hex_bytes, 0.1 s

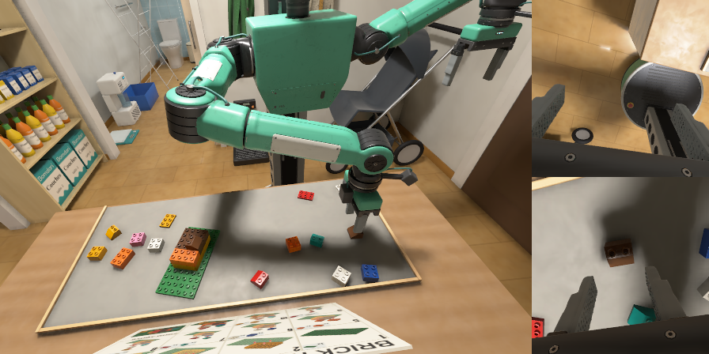R 193 496 403, 1 100 0, 6 0 -100, 50. L 517 248 655, 0 100 0, -99 0 -17, 110. Base. Camera 567, -4 65 76, 100 7 0

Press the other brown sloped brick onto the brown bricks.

8138028168008008008AD800800800800800800000800800800
